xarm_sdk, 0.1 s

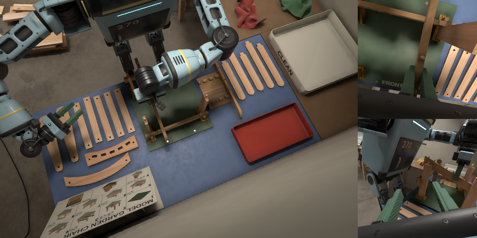R 354 -367 211, -45 89 -5, 82 44 38, 60. L 423 -71 175, 0 1 -100, -1 -100 -1, 11. Base. Camera 782 -126 1112, -25 13 -96, 38 93 3
right.set_servo_cartesian([354.4, -367.4, 210.6, 97.6, -67.5, -160.0])
right.set_gripper_position(462)
left.set_servo_cartesian([422.9, -71.3, 175.2, -179.4, 0.2, -0.3])
left.set_gripper_position(86)
base.move(0.0, 0.0, 0.0)

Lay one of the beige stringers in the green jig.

right.set_servo_cartesian([354.4, -367.1, 210.7, 97.6, -67.5, -160.0])
left.set_servo_cartesian([422.7, -95.7, 146.2, -179.8, -0.3, -0.3])
left.set_gripper_position(0)
base.move(0.1, 0.0, 0.0)
